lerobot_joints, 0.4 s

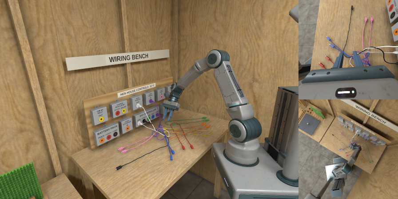R joints 65 27 16 106 31 59 -123, 437 -279 178, 35 46 -82, 81 -59 1, 31. Torso joints 518. Base. Camera 445 765 658, 9 -95 -31, -100 -8 -5
{"j1.pos": 64.7, "j2.pos": 27.2, "j3.pos": 16.4, "j4.pos": 106.5, "j5.pos": 31.3, "j6.pos": 59.5, "j7.pos": -122.5, "grip.pos": 28, "t1.pos": 517.8, "forward.pos": 0.0, "left.pos": 0.0, "turn_left.pos": 0.0}

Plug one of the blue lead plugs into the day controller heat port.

{"j1.pos": 61.1, "j2.pos": 29.7, "j3.pos": 20.2, "j4.pos": 108.5, "j5.pos": 21.0, "j6.pos": 64.7, "j7.pos": -135.1, "grip.pos": 28, "t1.pos": 517.8, "forward.pos": -0.1, "left.pos": 0.0, "turn_left.pos": 0.0}
